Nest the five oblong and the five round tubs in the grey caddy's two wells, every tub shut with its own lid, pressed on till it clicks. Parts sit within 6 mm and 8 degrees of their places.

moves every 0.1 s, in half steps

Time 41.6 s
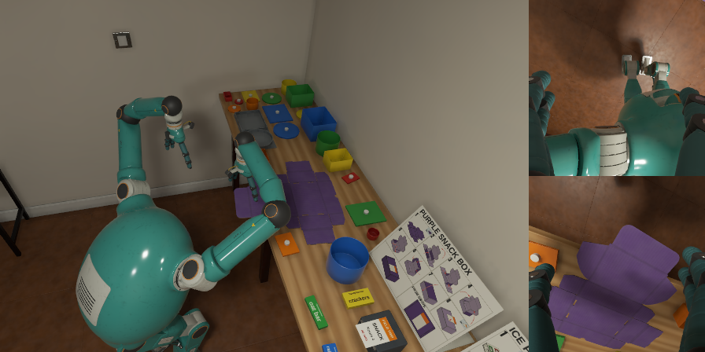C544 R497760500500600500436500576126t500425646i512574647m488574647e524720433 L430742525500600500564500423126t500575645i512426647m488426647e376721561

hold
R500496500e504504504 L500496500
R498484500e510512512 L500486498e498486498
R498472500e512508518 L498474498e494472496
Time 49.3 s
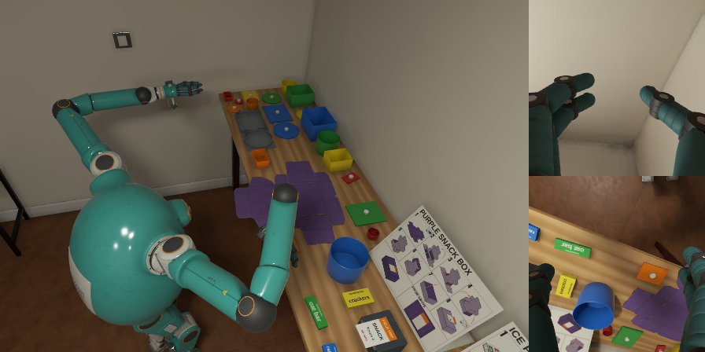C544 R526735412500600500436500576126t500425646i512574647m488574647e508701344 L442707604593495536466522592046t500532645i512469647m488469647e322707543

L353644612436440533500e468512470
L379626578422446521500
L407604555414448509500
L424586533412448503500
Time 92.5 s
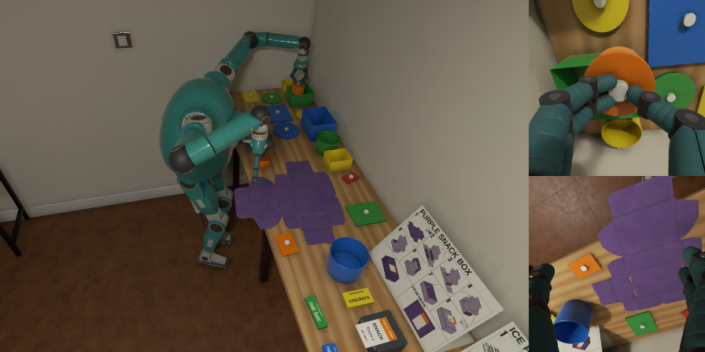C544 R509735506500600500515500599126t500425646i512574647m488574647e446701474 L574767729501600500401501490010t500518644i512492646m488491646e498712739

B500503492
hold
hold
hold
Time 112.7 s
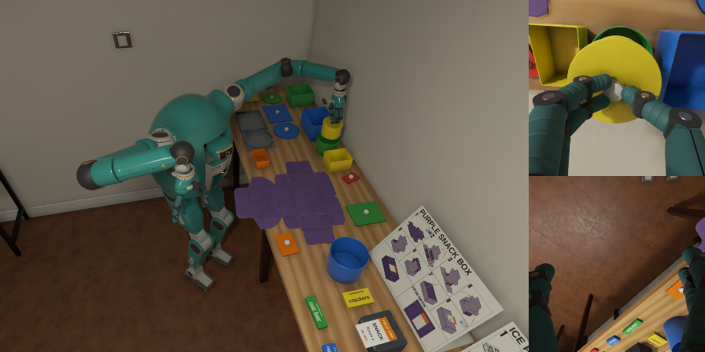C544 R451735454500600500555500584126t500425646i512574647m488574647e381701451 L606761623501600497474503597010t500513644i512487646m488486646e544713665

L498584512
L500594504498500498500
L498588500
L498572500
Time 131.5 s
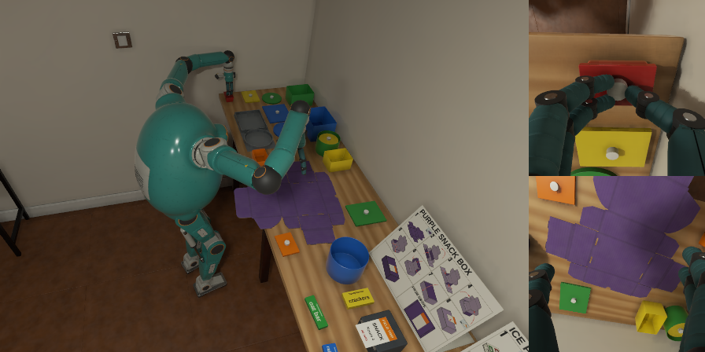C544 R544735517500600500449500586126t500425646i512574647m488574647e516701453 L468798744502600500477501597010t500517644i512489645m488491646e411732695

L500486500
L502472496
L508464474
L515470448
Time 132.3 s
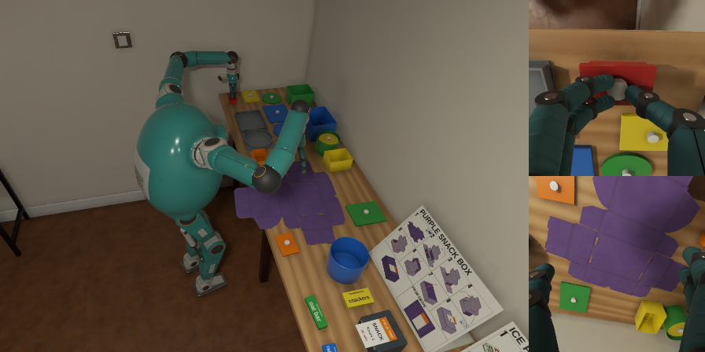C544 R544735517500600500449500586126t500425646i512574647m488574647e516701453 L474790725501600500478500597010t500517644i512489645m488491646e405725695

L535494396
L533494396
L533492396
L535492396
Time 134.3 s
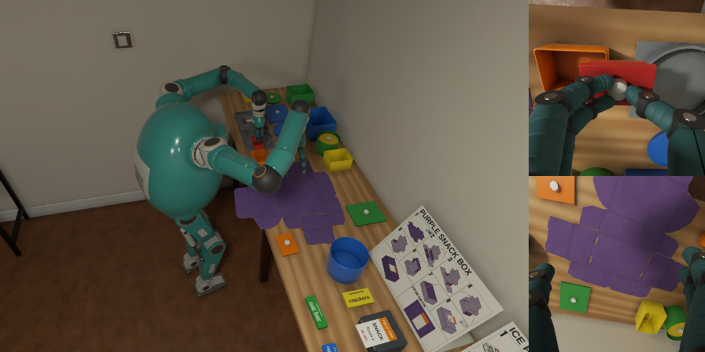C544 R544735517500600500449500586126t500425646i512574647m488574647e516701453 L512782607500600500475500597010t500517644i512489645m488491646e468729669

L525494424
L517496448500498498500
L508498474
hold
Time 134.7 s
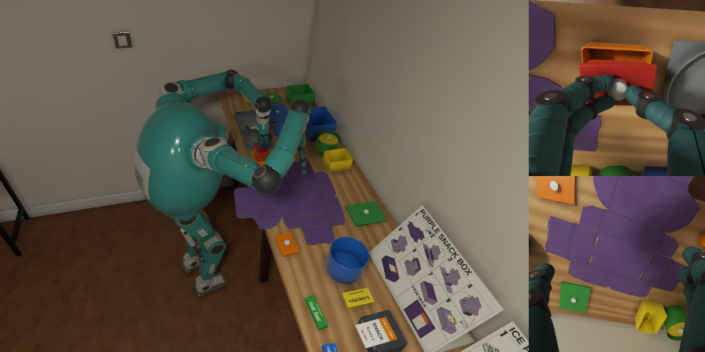C544 R544735517500600500449500586126t500425646i512574647m488574647e516701453 L516781595500600500474500597010t500517644i512489645m488491646e476729659

hold
hold
L500504500
L502524500500504500500
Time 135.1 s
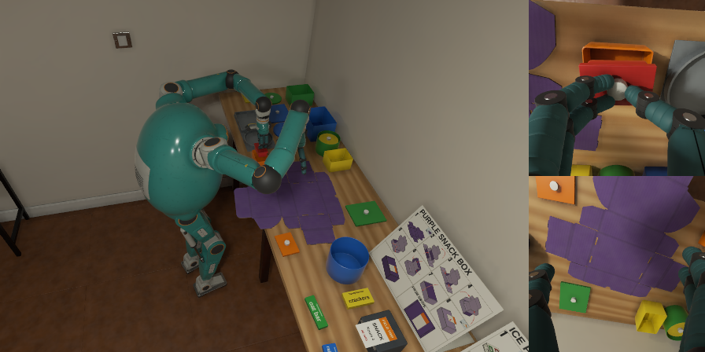C544 R544735517500600500449500586126t500425646i512574647m488574647e516701453 L516781595501600500474500597010t500517644i512489645m488491646e476729659

L502544500500508500500
L502556502
L500556502
L498546500
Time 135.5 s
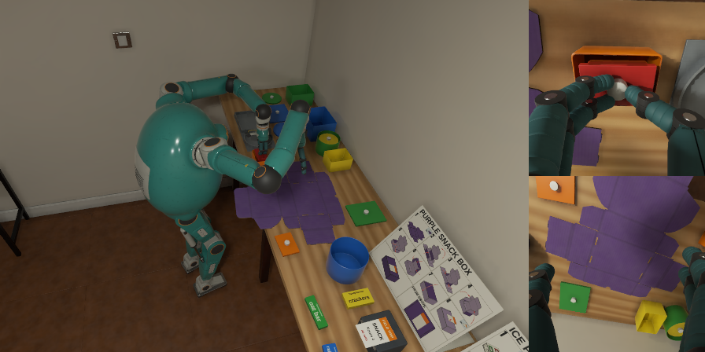C544 R544735517500600500449500586126t500425646i512574647m488574647e516701453 L516792595500600500477500597010t500517644i512489645m488491646e476736659

L500532498500500498500
L500520500
L500510500
hold
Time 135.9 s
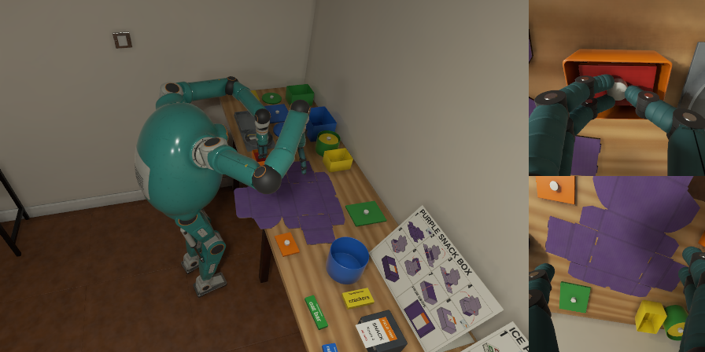C544 R544735517500600500449500586126t500425646i512574647m488574647e516701453 L516797595501600500477500597010t500517644i512489645m488491646e475738659

hold
Lt500488496i500511496m500509497
L500500500t500499500i500501500m500501500
L500496500t500501500i500499500m500499500
L500490500t500502500i500497500m500497500
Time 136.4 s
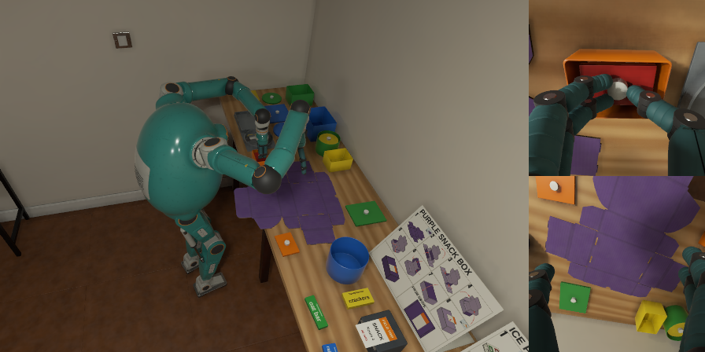C544 R544735517500600500449500586126t500425646i512574647m488574647e516701453 L516797595501600500477500597014t500519645i512487646m488489646e475738659

L502472500500498500500t500503499i500497499m500497499
L506458496500496500500t500508500i500490500m500487500
L518466490500486502500t500515500i500482500m500480500
L532484482500476502500t500510501i500485501m500484501
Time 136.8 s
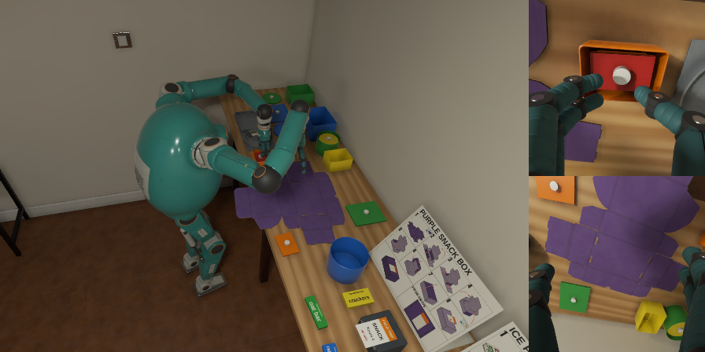C544 R544735517500600500449500586126t500425646i512574647m488574647e516701453 L519790594500600500470500595038t500530645i512475646m488475646e477735658

L540494475500468500500
L542496475500466500500
L542498475500466500500
L544498473500466500500m500499500
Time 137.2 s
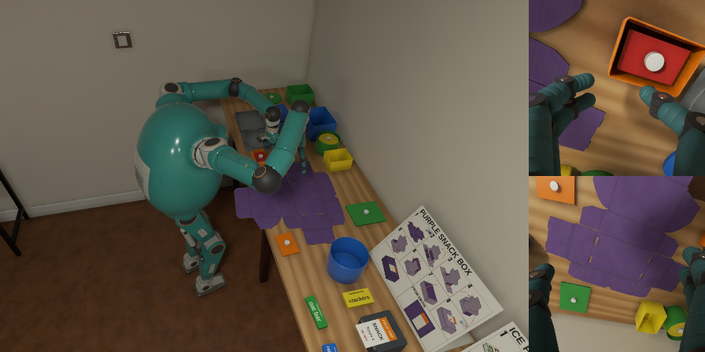C544 R544735517500600500449500586126t500425646i512574647m488574647e516701453 L528789588500600500447500585046t500532646i512469646m488470647e482734649

L542498475500466498500
L538498478500468498500
L530498482498476498500e512490470
L522500488498484500500
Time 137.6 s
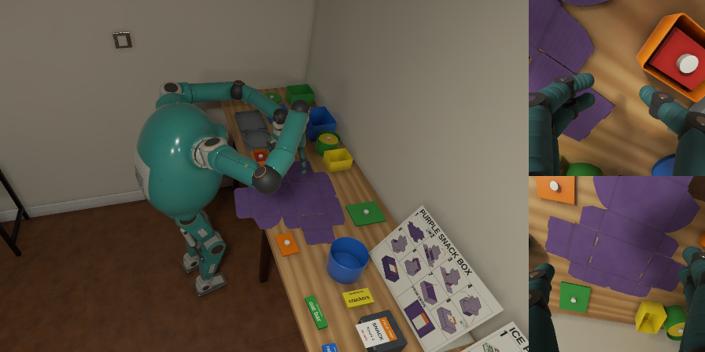C544 R544735517500600500449500586126t500425646i512574647m488574647e516701453 L536788583500600499430501571046t500532646i512469646m488469647e485733640

L510500494500492500500
L502500498
hold
hold
B500499499
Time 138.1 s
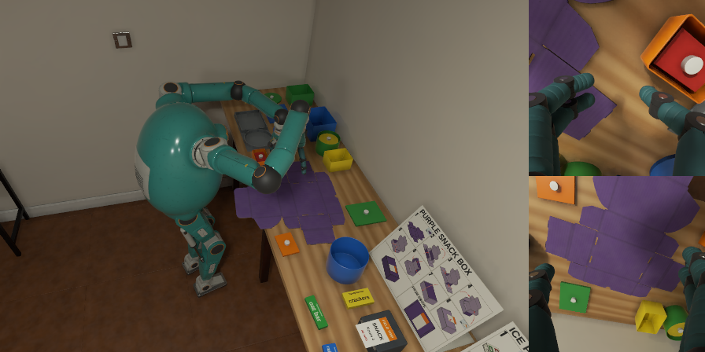C544 R544735517500600500449500586126t500425646i512574647m488574647e516701453 L536789583500600499429500570046t500532646i512469646m488469647e485732639

B499496495
B498491490
B497486486
B496482481
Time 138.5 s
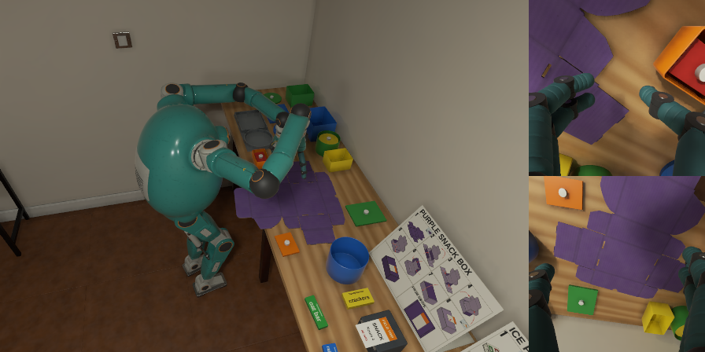C544 R544735509500600500452500587126t500425646i512574647m488574647e514701447 L539789575500600499431501572046t500532646i512469646m488469647e489732634

B495479477
B494475473
B493472469
B493469466
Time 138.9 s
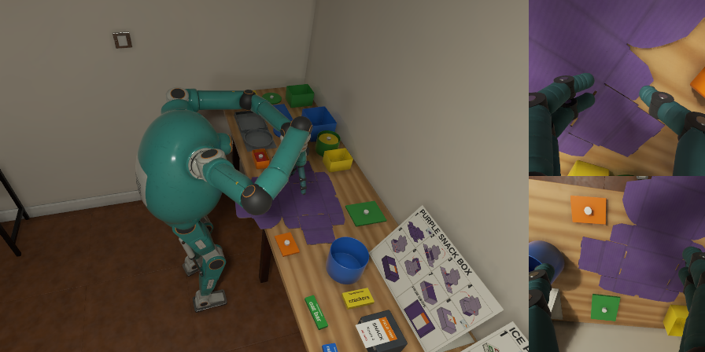C544 R543735488500600500459500591126t500425646i512574647m488574647e507701430 L543789554500600499438500578046t500532646i512469646m488469647e498732618

B492467464
B491465462
B491464461
B491463460
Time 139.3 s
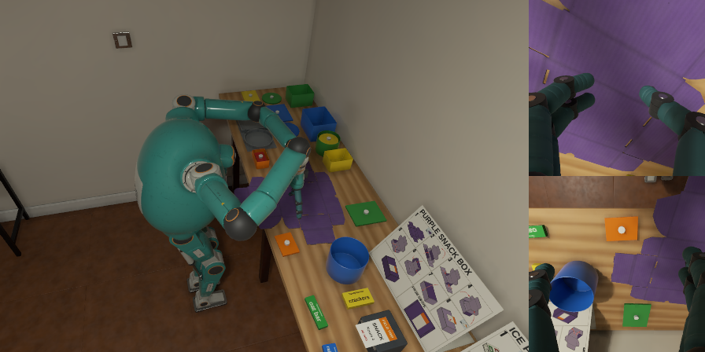C544 R538735460500600500470500596126t500425646i512574647m488574647e496701407 L546789526500600499447500585046t500532646i512469646m488469647e509732595

B491463460
B491464461
B492466462
B492467463
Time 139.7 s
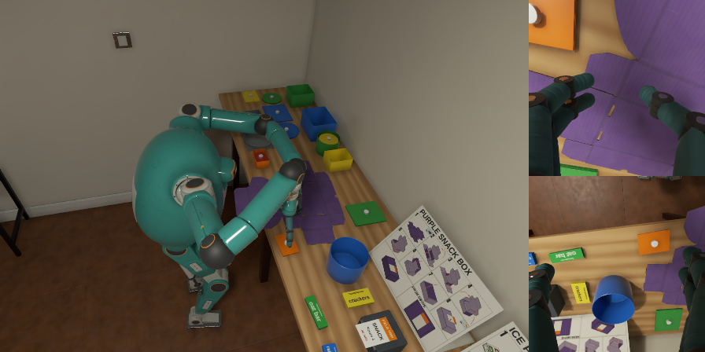C544 R530735432500600500482500598126t500425646i512574647m488574647e482701384 L546789496500600500458500591046t500532646i512469646m488469647e517732570

B492469466
B493472469
B494475473
B495478477
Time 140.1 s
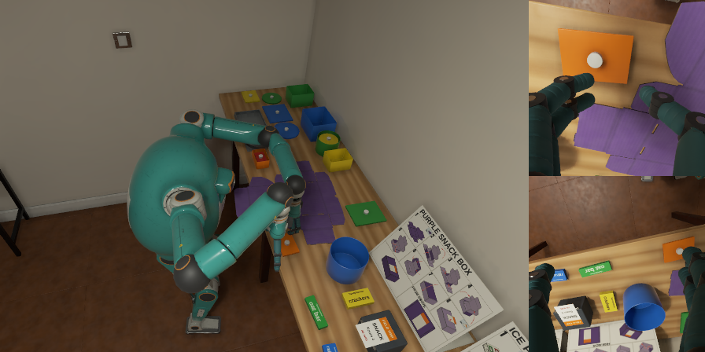C544 R521735411500600500491500600126t500425646i512574647m488574647e468701368 L543789474500600500466500594046t500532646i512469646m488469647e521732549

B496482481
B497487485
B498491490
B499496495
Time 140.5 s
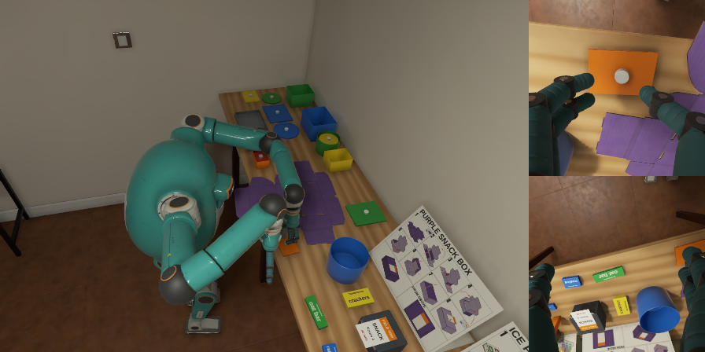C544 R517735403500600500495500600126t500425646i512574647m488574647e461701360 L541789465500600500470500595046t500532646i512469646m488469647e523732538

hold
hold
hold
hold
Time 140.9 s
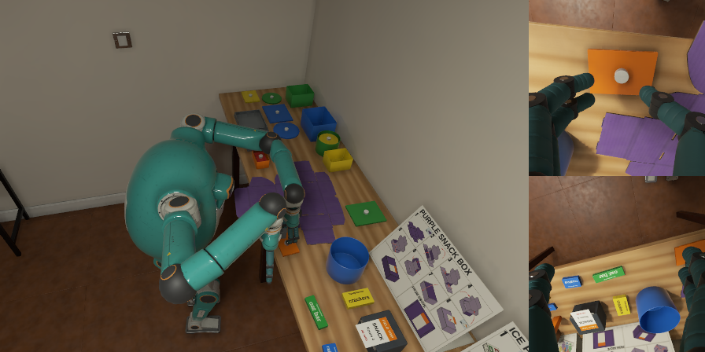C544 R517735403500600500495500600126t500425646i512574647m488574647e461701360 L541789465500600499470500595046t500532646i512469646m488469647e523732538

L500504500t500499500i500501500m500501500
L502518506t500495500i500505500m500505500
L504536512t500495500
L506552514t500495500i500505500m500506500
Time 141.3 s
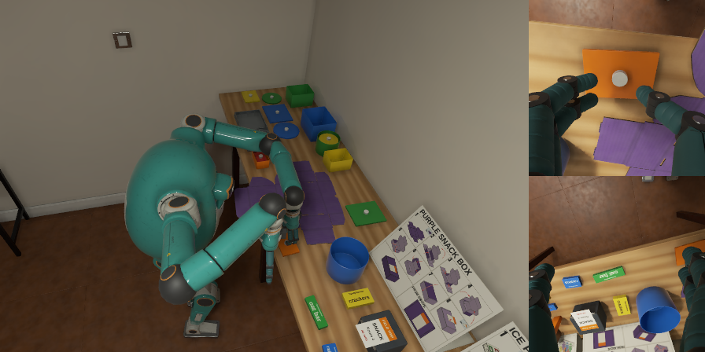C544 R517735403500600500495500600126t500425646i512574647m488574647e461701360 L542794467500600499470500595038t500528646i512473646m488473647e523735539

L504558514500498500500t500495500i500505500m500505500
L502548508t500495500i500505500m500506500
L502534502t500495500i500505500m500506500
L500520500t500495500i500505500m500506500
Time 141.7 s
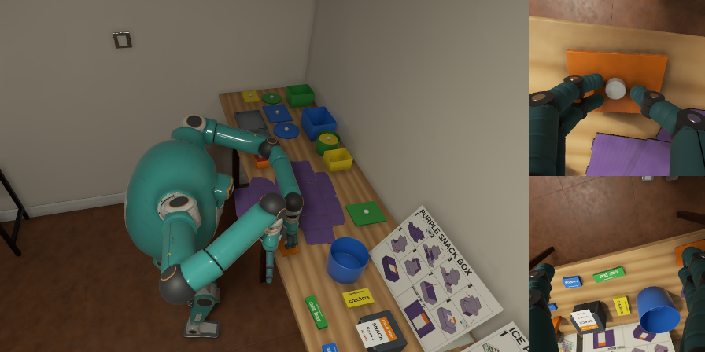C544 R517735403500600500495500600126t500425646i512574647m488574647e461701360 L542804468499600499469500595026t500522646i512479646m488480647e522741541

L500510500t500495500i500505500m500506500
Lt500495500i500505500m500506500
Lt500495500i500505500m500505500
Lt500500499i500505500m500506500
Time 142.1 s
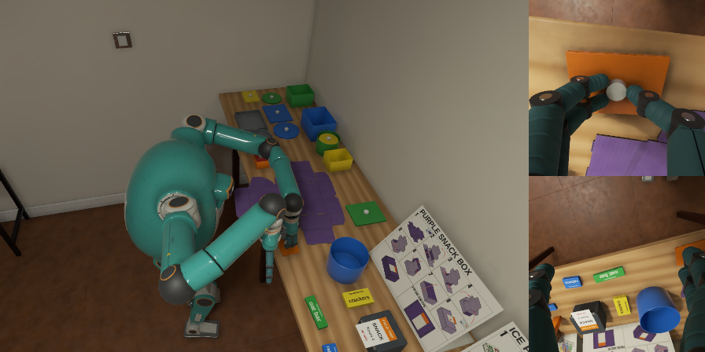C544 R517735403500600500495500600126t500425646i512574647m488574647e461701360 L542804468500600499469501595016t500518646i512485646m488485647e522741541

Lt500501500i500505500m500506500
Li500505500m500506500
Li500505500m500501500
Li500505500
Lt500493498i500503499m500506498
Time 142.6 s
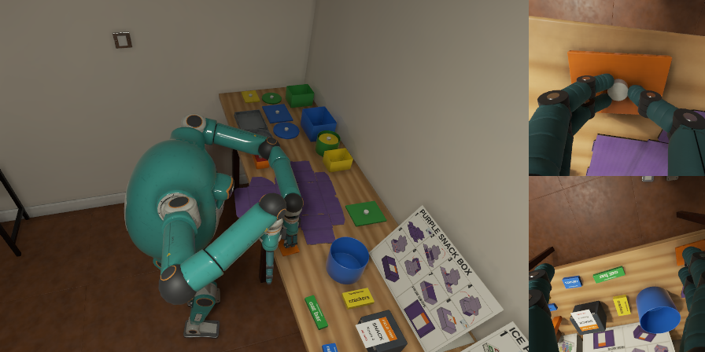C544 R517735403500600500495500600126t500425646i512574647m488574647e461701360 L543804468500600499469501595015t500520646i512489647m488487647e522741541

Lt500484494i500510495m500513495
L500502502t500476488i500517491m500519491
L500496502t500475487i500519490m500520490
L500474504500498500500
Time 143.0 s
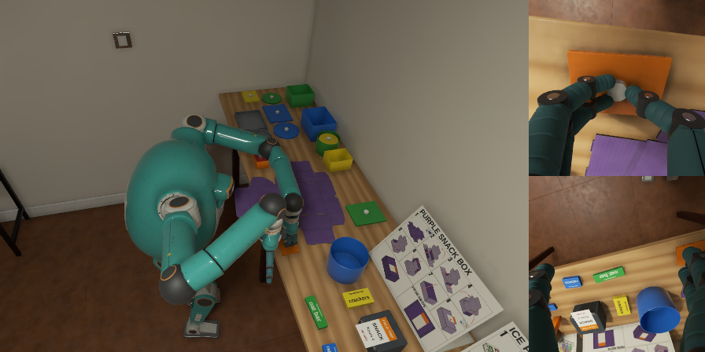C544 R517735403500600500495500600126t500425646i512574647m488574647e461701360 L542803468499600499469500595010t500517645i512490646m488489646e522741541

L498456510500494500500t500476489m500520491
L498464526500484500500
L499482542500472500500
L499492552500466500500e505494552
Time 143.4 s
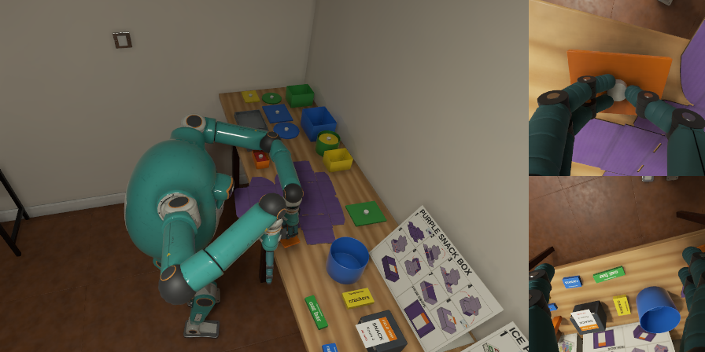C544 R517735403500600500495500600126t500425646i512574647m488574647e461701360 L542797475500600499455501589010t500517645i512490646m488489647e523738547

L499494556500462500500e503494556
L499496556500462502500e501498556
L499496556500462502500
L499496556500462500500
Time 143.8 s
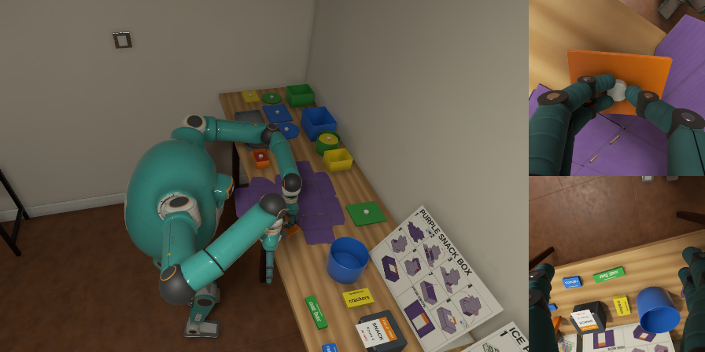C544 R517735403500600500495500600126t500425646i512574647m488574647e461701360 L542796486500600499434500575010t500517645i512490646m488489647e523738559

L499494556500464500500
L499496556500464502500
L499496556502462502500
L499496556502462500500
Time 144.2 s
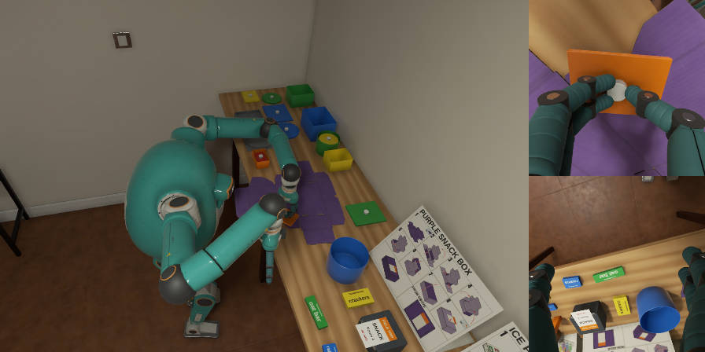C544 R517735403500600500495500600126t500425646i512574647m488574647e461701360 L542794500500600499413500550010t500517645i512490646m488489647e522738571

L499494556500464500500
L499494556500464500500
L499496556500462500500
L499496556500462502500
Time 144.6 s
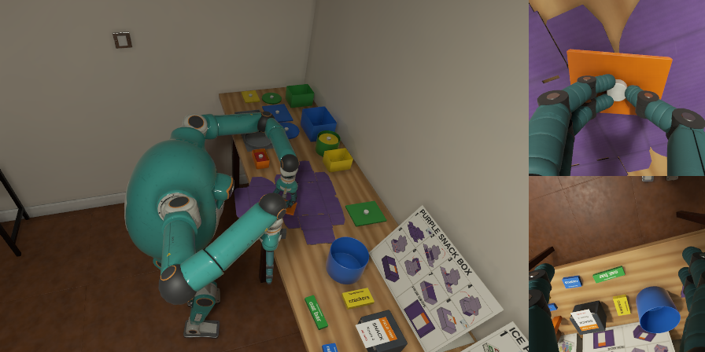C544 R517735403500600500495500600126t500425646i512574647m488574647e461701360 L541793512500600499403500523010t500517645i512490646m488489647e518738583

L499494556500462502500e481488548
L497496556502464500500
L497496556502464500500
L499494556500462500500
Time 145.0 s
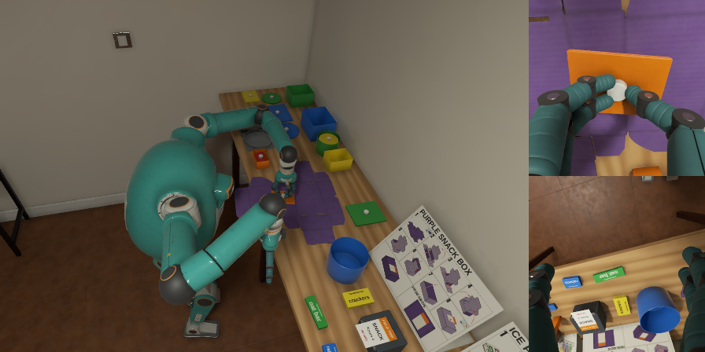C544 R517735403500600500495500600126t500425646i512574647m488574647e461701360 L541792525500600499400500495010t500517645i512490646m488489647e513736594

L499494556500462500500
L499496556500464500500
L499496554500464500500
L499496556500462502500
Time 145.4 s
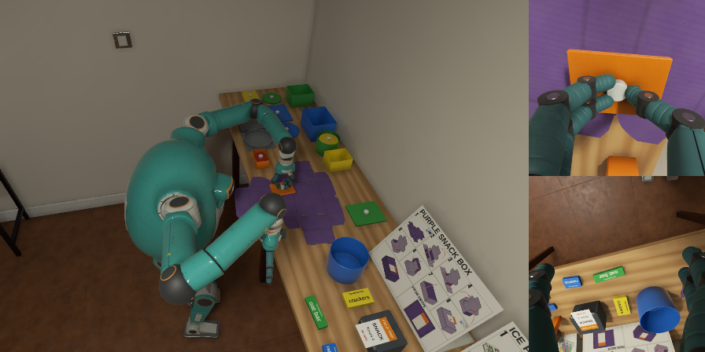C544 R517735403500600500495500600126t500425646i512574647m488574647e461701360 L541791537500600499406500467010t500517645i512490646m488489647e506735603

L499496556500462502500
L499494556502462500500
L499494556502462500500
L499496556500464500500
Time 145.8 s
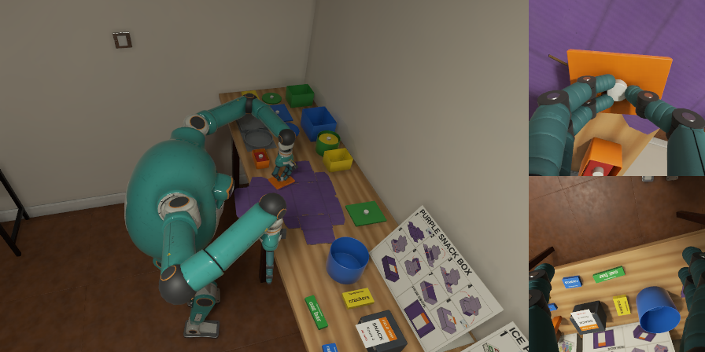C544 R517735403500600500495500600126t500425646i512574647m488574647e461701360 L540790550500600499419499441010t500517645i512490646m488489647e499733612

L497496556500464500500
L499494556500462500500
L499496556500462500500
L499496556500464500500
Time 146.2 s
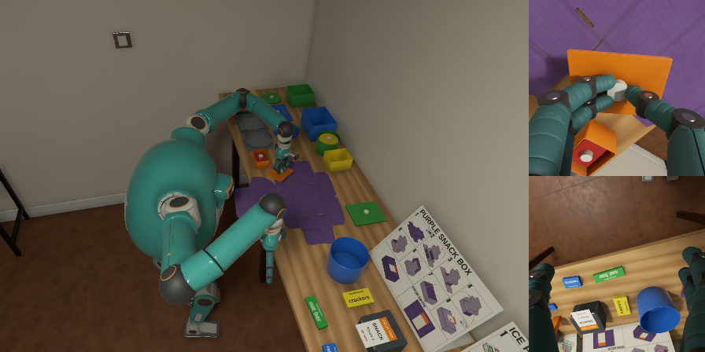C544 R517735403500600500495500600126t500425646i512574647m488574647e461701360 L540789560500600499437499423010t500517645i512490646m488489647e491731619

L499494556500464500500e464480524
L499494556502462500500e464478522
L499494556502462500500
L499496556500462500500
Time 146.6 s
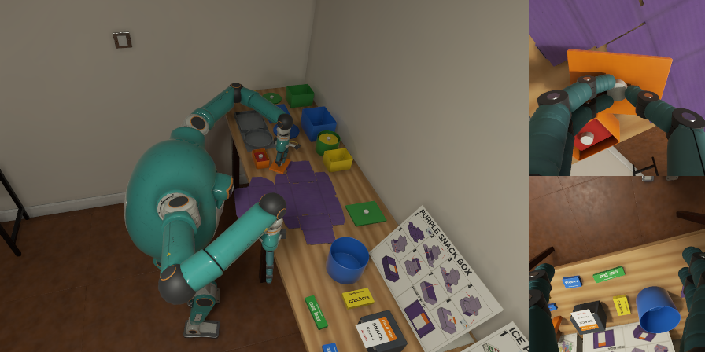C544 R517735403500600500495500600126t500425646i512574647m488574647e461701360 L540788574500600499465499406010t500517645i512490646m488489647e483727623

L499496556500462500500
L499496556500464500500
L499496556500464500500
L497494556500462500500
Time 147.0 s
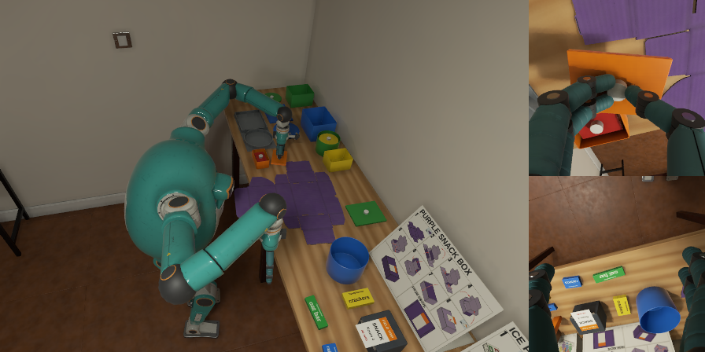C544 R517735403500600500495500600126t500425646i512574647m488574647e461701360 L539787587500600499493499400010t500517645i512490646m488489647e476724627

L497494556500462500500
L499494554500464500500
L499496552502466500500
L499496540502474500500
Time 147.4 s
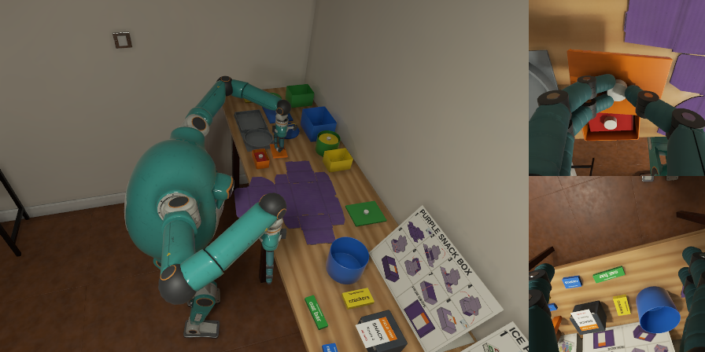C544 R517735403500600500495500600126t500425646i512574647m488574647e461701360 L539786597500600499517499401010t500517645i512490646m488489647e470721629

L500498528500482500500
L500498514500490500500
hold
L500500500
hold
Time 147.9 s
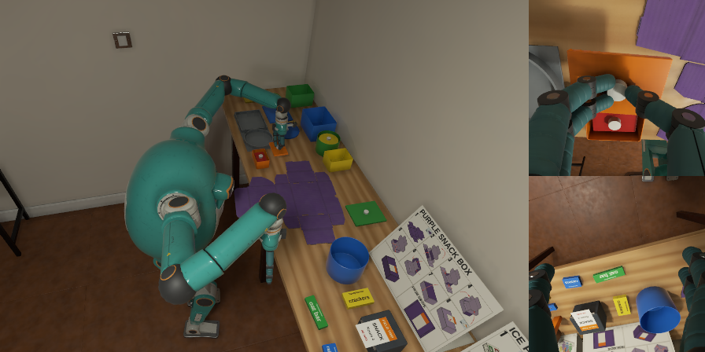C544 R517735403500600500495500600126t500425646i512574647m488574647e461701360 L539786601500600499526499403010t500517645i512490646m488489647e469721630

L496502498
L472504490502498504500
L446508483504498510500
L426512477504498512500
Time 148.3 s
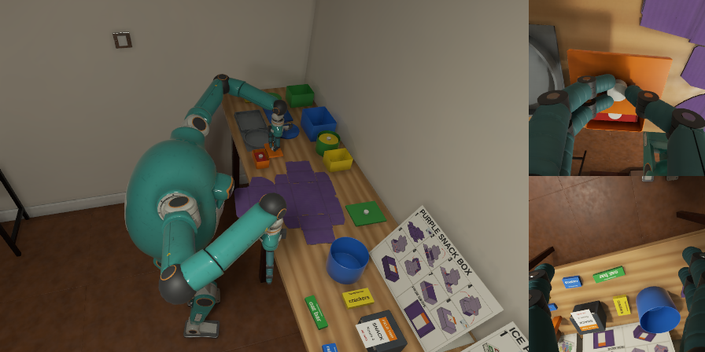C544 R517735403500600500495500600126t500425646i512574647m488574647e461701360 L533787599497600501526501404010t500517645i512490646m488489647e467720630

L420514473504498512500
L436518479502498508500
L460522487
L480518494
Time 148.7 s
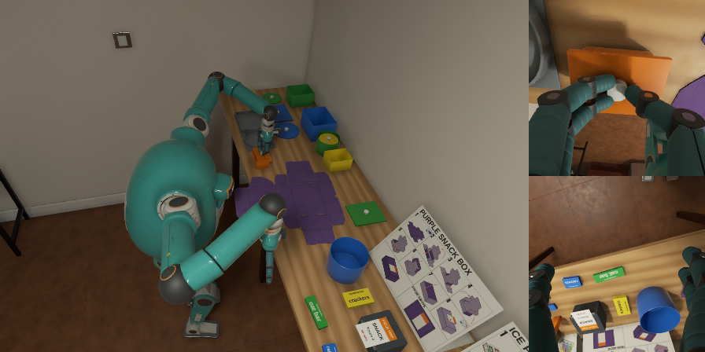C544 R517735403500600500495500600126t500425646i512574647m488574647e461701360 L518791595491600502527505404010t500517645i512490646m488489647e461718631

L494512498
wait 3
L500502500
L500498500
L500498502
